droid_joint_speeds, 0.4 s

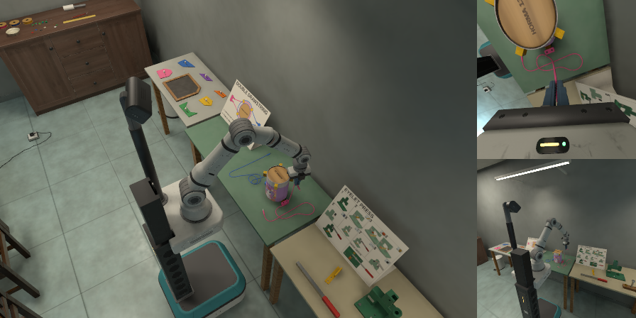R joints 16 33 101 0 46 -90, 581 -149 265, 0 0 -100, 96 -29 0, 3. Torso joints 611. Base. Camera -224 -936 1718, 33 57 -76, 86 -52 -2

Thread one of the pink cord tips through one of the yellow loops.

[-0.06, -0.02, 0.07, -0.01, -0.06, 1.12, 1.00, 0.000, 0.000, 0.000, 0.000]
